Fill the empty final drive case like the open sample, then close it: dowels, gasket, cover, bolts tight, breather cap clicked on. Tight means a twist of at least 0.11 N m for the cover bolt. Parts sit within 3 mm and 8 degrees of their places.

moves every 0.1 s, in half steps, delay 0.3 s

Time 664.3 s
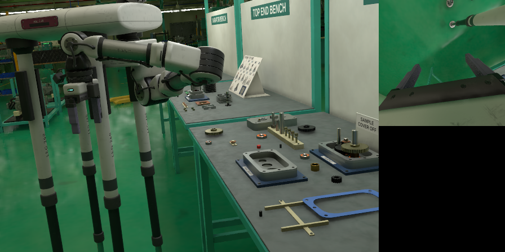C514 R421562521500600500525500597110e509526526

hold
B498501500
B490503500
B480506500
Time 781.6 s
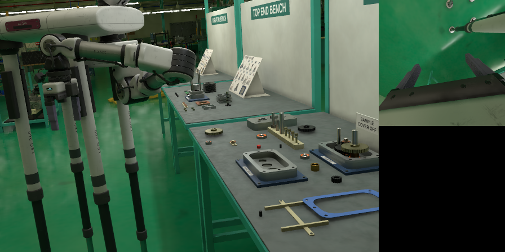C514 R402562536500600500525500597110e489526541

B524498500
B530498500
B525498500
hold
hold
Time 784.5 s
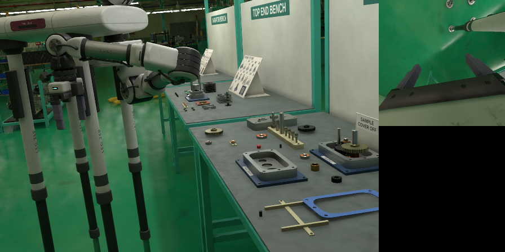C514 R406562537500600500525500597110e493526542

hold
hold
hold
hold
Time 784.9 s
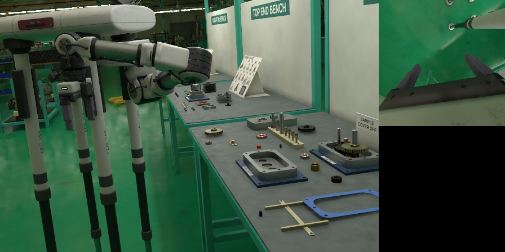C514 R414562533500600500525500597110e501526539

hold
hold
hold
B503498500
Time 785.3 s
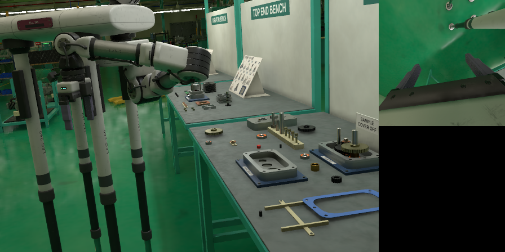C514 R413562533500600500525500597110e500526539

B511494500
B520489500
B522489500
B513494500
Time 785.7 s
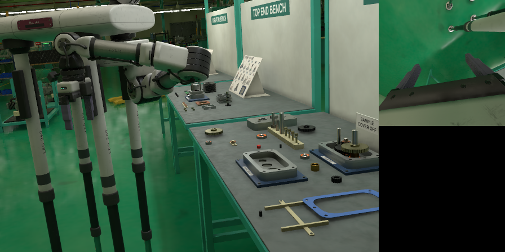C514 R414562532501600500525500597110e501526537

hold
hold
hold
hold
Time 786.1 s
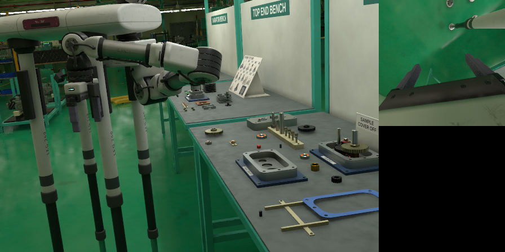C514 R420562527500600500525500597110e507526533

hold
hold
hold
hold
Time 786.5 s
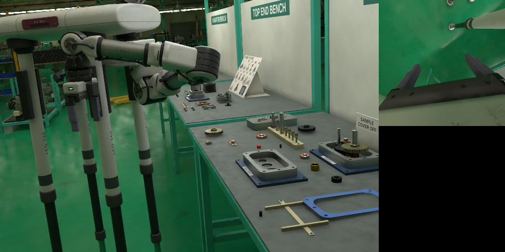C514 R419562528500600500525500597110e506526533

B497501500
B489506500
B481510500
B479511500
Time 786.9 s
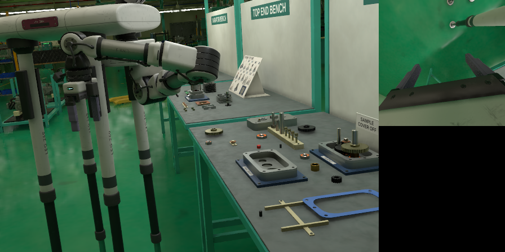C514 R419562528500600500525500597110e506526533

B488507500
hold
hold
hold
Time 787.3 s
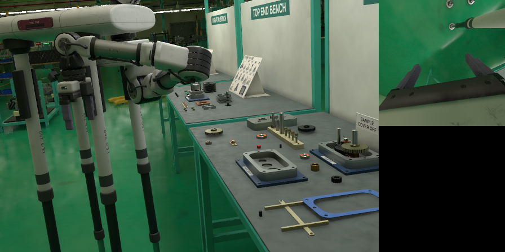C514 R412562534500600500525500597110e501526538

hold
hold
hold
hold
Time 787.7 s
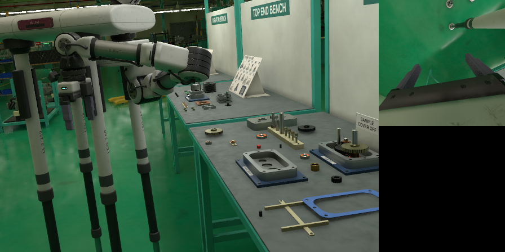C514 R413562533500600500525500597110e500526539

hold
B497501500
B488503500
B479505500
B479505500
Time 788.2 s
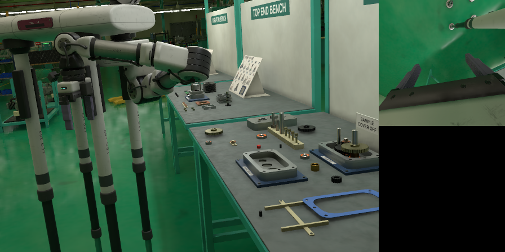C514 R413562533500600500525500597110e500526539

B488503500
hold
hold
hold
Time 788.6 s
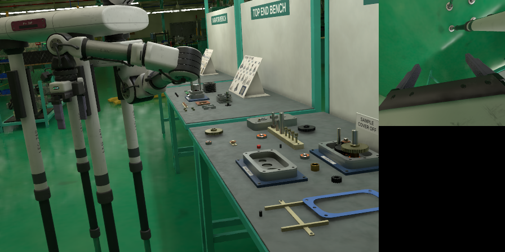C514 R405562538501600500525500597110e493526543

hold
hold
hold
B503498500
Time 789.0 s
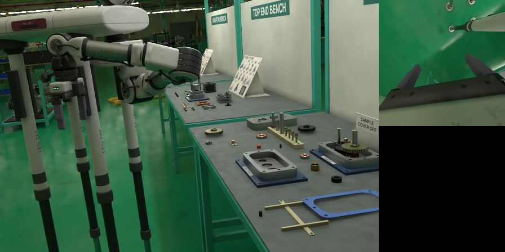C514 R406562537500600500525500597110e494526543

B512494500
B520491500
B519492500
hold
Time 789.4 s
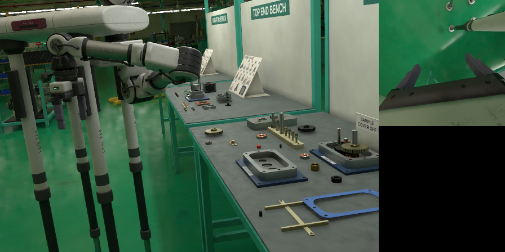C514 R407562537500600500525500597110e494526542

hold
hold
hold
hold
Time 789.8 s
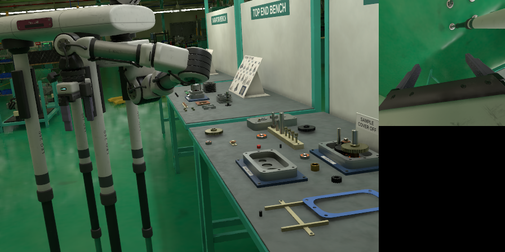C514 R412562532500600500525500597110e500526538

hold
hold
hold
hold
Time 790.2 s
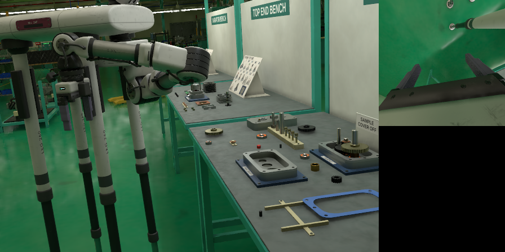C514 R412562532500600500525500597110e499526538

B505498500
B515494500
B523491500
B521491500
hold
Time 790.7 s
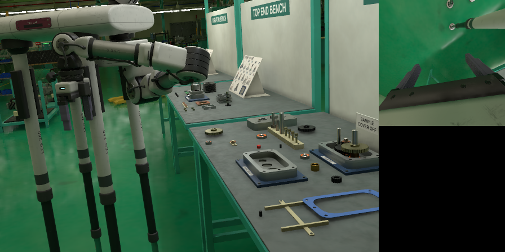C514 R412562532500600500525500597110e500526538

hold
hold
hold
hold
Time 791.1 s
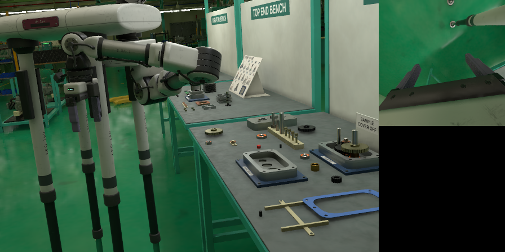C514 R420562526500600500525500597110e507526532

hold
hold
hold
hold
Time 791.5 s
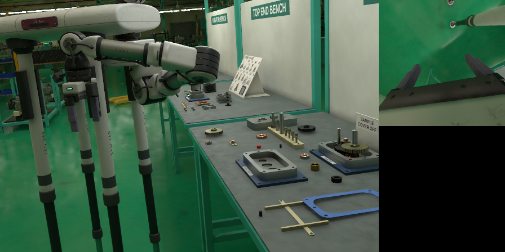C514 R419562527500600500525500597110e506526533

B494500500
B482501500
B472501500
B471501500
